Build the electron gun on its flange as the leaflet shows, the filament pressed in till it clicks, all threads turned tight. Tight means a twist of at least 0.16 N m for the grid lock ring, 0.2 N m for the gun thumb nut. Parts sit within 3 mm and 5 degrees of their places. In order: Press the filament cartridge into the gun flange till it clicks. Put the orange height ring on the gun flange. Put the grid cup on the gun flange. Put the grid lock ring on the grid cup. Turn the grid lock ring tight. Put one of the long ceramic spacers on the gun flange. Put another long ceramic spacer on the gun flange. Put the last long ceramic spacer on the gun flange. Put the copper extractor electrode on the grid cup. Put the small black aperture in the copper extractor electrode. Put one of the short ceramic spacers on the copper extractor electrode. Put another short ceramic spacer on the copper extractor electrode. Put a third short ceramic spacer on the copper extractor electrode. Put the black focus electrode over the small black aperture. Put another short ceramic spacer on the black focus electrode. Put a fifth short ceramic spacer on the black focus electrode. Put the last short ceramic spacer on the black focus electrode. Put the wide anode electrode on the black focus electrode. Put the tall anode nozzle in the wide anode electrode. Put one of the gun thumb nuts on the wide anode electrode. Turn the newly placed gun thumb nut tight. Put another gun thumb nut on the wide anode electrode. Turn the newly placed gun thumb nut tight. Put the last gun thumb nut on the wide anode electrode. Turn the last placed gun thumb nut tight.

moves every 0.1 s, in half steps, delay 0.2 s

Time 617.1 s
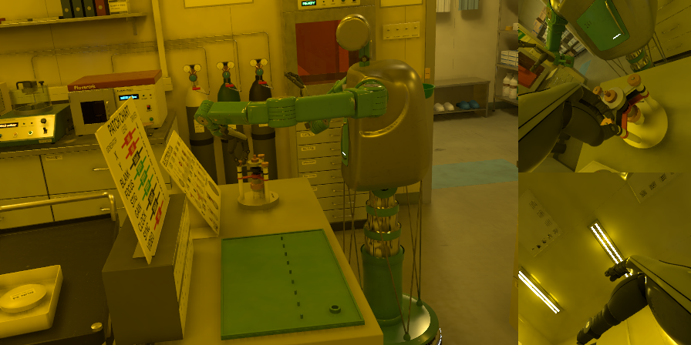C518 R519584798407463510536407496096t515488623i521606624m504606625e585604857 L472629694501600500428501431011t520465623i523441624m505437625e512577645

hold
Lt489473487
L493500509502498501500t496488495i500501499m498509496
L490498515499492502500t506501501i501493503m497502500
L492498514500486503500t505502501i501492503m497501500
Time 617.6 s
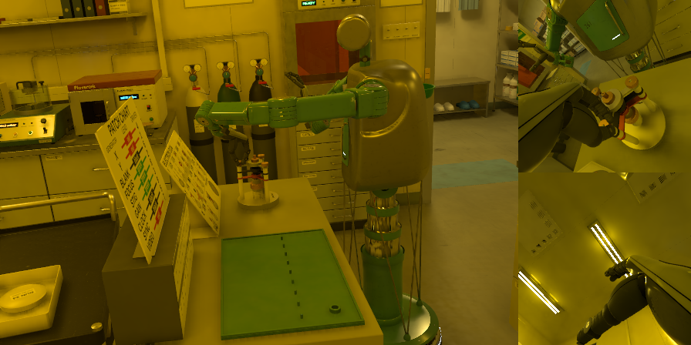C518 R519584798408463510536407496096t515488623i521606624m504606625e585604857 L473629693501600500428501430007t515464623i522448621m508435625e512577644

L493496512500482503500t504503500i501492502m498500499
L495496506500484500500t500501499i500496500m499499499
L498492503500486500500t498502499i500497500m500497500
L499492502500482500500t496507500i500493500m500495500
L500496500500472500500t494508500i500491500m501497500
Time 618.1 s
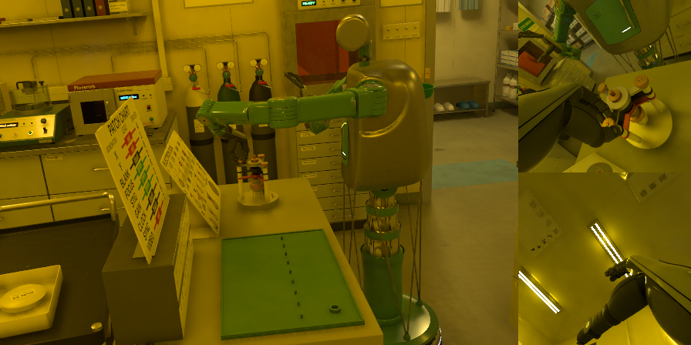C518 R519584798407463510536407496096t515488623i521606624m504606625e585604857 L472628695500600500439500421021t521471624i524437624m505433625e513577642

L498500499500450500500t493507501i500494501m501498500
L498500499500424500500t497502501i500498501e537488427
L500500497502410501500
L501500498502406501500i500501500
L502502501502420501500e538474448
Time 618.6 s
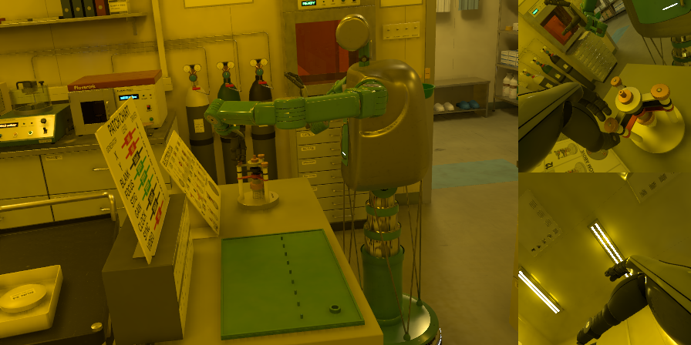C518 R519584798407463510536407496096t515488623i521606624m504606625e585604857 L472628694500600499487499401032t515477625i524430625m506430625e520575627

L502508501500444500500
L501508498500468500500
hold
hold
L500500500500500500500
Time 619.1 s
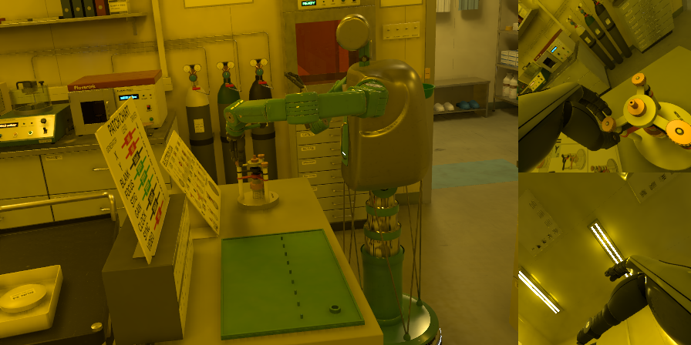C518 R519584798407463510536407496096t515488623i521606624m504606625e585604857 L472629694500600500531500405032t515477625i524430625m506430625e526571620

hold
Lt500499500
Lt500493500i500506500m500506500
L499502502t500488500i500511500m500511500
Lt500495499i500502500m500502500
Lt502484495i499506498m500506497
Lt503472488i498511495m499511494
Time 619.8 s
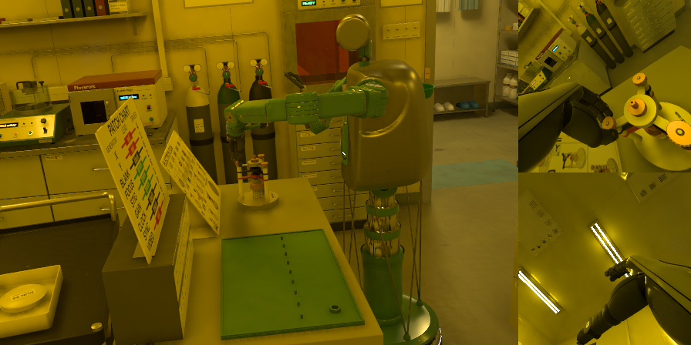C518 R519584798407463510536407496096t515488623i521606624m504606625e585604857 L472629695500600500531500405019t515471625i524437626m507437626e526571620

Lt504466485i498516494m499515493
hold
Lm499515493
L499498504503508500500
L499498504503520500500
L499498504500528500500m500514494
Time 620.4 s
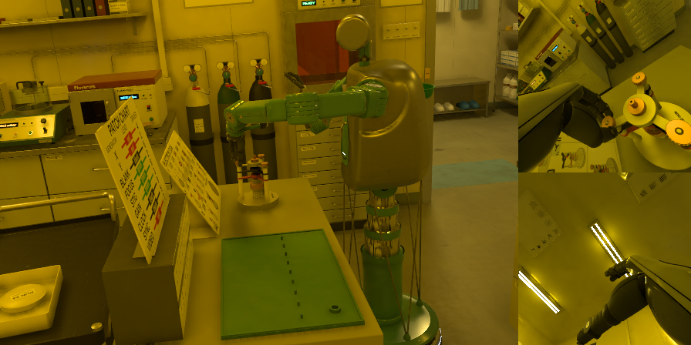C518 R519584798407463510536407496096t515488623i521606624m504606625e585604857 L472629694500600500530500404015t516468624i524438624m505438624e526571620

L499498504500528500500
L500498503500528500500
L503498502500528500500
L503498502500530500500
L503498502500530500500
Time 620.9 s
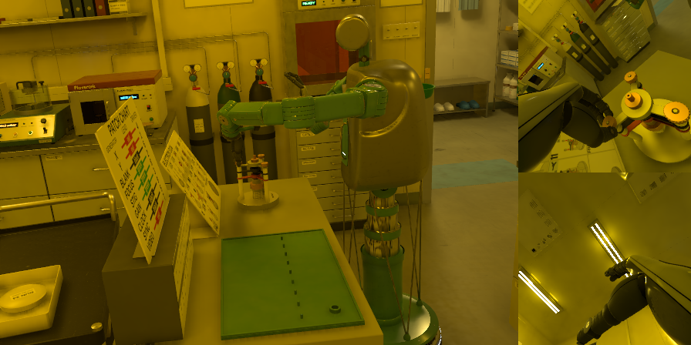C518 R518584798407463510536407496096t515488623i521606624m504606625e585604857 L471629694500600500505500400014t516468624i524437625m506440624e523574623

L503498502500528500500t501468485i497517494m500511495e487500520
L503498502500528500500
L503498502500530500500
L505498504501530498500
L505498504501530498500t497470486
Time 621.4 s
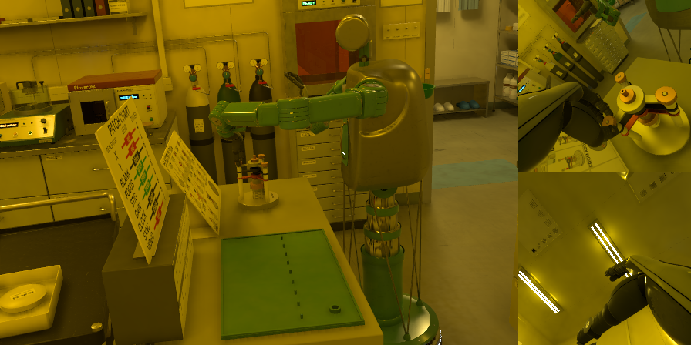C518 R518584798407464510536407496096t515488623i521606624m504606625e585604857 L471629694500600500480500402013t519466623i524436625m505440624e519576629

L505496504500530500500
L506496502500530500500
L506498502500530500500
L508498503500530500500t493470486i497518493m501508496
L506498502500532500500
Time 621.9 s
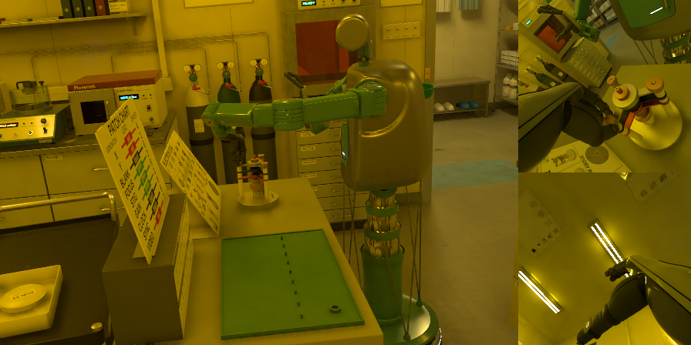C518 R518584798407464510536407496096t515488623i521606624m504606625e585604857 L471629695500600500456500410013t521466623i524436625m505442623e516577635

L506498502498526499500e488496529
hold
Lt492470486
hold
L503498500500500500500
